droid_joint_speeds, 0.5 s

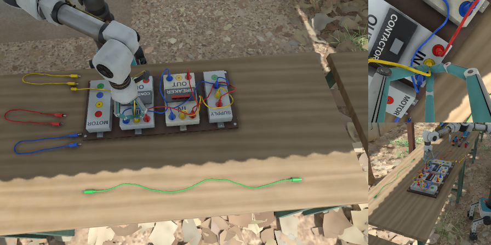R joints 108 -3 -114 47 116 -81 58, 747 22 85, 1 0 -100, 97 -23 1, 1, tips 0 -8 198, 6 4 198, -5 3 197. Torso joints 278. Base. Camera 1206 56 876, -42 14 -90, 35 94 -2

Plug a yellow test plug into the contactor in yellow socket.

[0.33, 0.22, 0.03, 0.40, 0.11, -0.04, 0.21, 0.84, 0.000, -0.051, 0.013, 0.057, 0.033, 0.018, -0.056, 0.031, 0.018, 0.000, -0.001, 0.000, 0.000]
